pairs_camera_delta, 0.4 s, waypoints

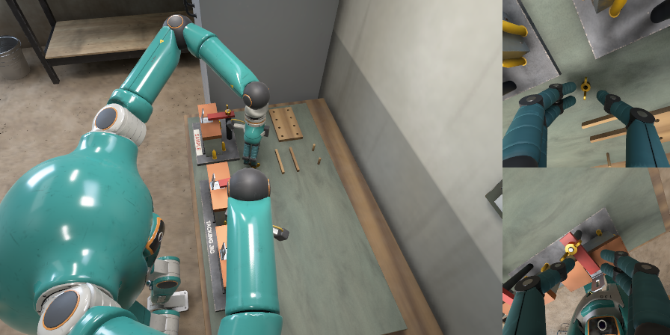R -9 178 735, -2 60 80, -32 75 -58, 37, tips 0 -25 144, 12 29 146, -12 29 147. L 7 -36 1033, -3 66 76, 27 -72 64, 30, tips 0 24 145, 12 -23 147, -12 -23 147. Base. Camera 854, 1 -61 -79

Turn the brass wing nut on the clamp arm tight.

R: position x=+30 y=+1 z=+2 grip=+7 thumb thumb_x=+0 thumb_y=-7 thumb_z=+1 index index_x=+0 index_y=+0 index_z=+0 middle middle_x=+0 middle_y=+0 middle_z=+0 | L: position x=+0 y=+0 z=+0 grip=+1 thumb thumb_x=+0 thumb_y=+0 thumb_z=+0 index index_x=+0 index_y=-1 index_z=+0 middle middle_x=+0 middle_y=+0 middle_z=+0 | base forward=+0 left=+0 turn_left=+0.0
